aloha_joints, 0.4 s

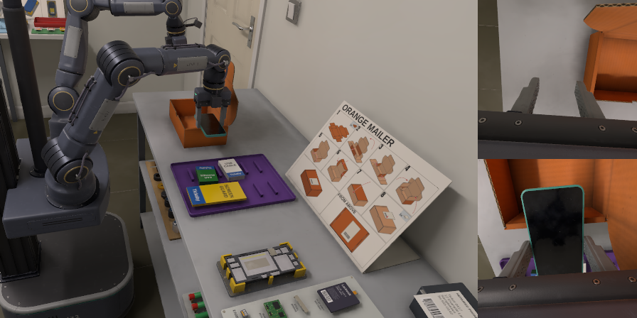R joints -21 29 -1 72 -18 86 -69, 505 -134 887, 0 0 -100, 100 1 0, 72. L joints -8 15 11 74 -25 87 17, 486 209 962, 17 0 -98, 0 -100 0, 51. Torso joints 284. Base. Camera 127 -1185 1479, 36 76 -54, 93 -35 12
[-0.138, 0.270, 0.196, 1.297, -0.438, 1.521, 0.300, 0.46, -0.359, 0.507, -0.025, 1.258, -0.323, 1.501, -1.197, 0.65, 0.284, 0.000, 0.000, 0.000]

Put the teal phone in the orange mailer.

[-0.138, 0.269, 0.196, 1.299, -0.437, 1.520, 0.300, 0.46, -0.544, 0.672, -0.016, 1.147, -0.291, 1.503, -0.990, 0.56, 0.285, 0.000, 0.000, 0.000]
